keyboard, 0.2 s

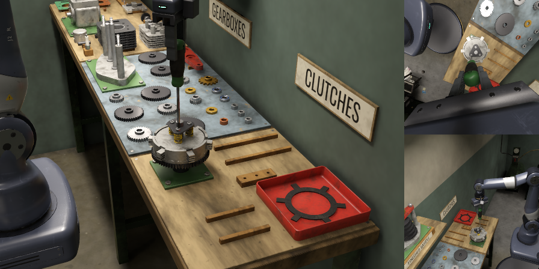R -52 403 1022, 0 100 -1, 38 1 93, 31. Base. Camera 715, 0 51 86, 100 0 0

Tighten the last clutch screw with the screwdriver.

> a2 f4 q13 x10
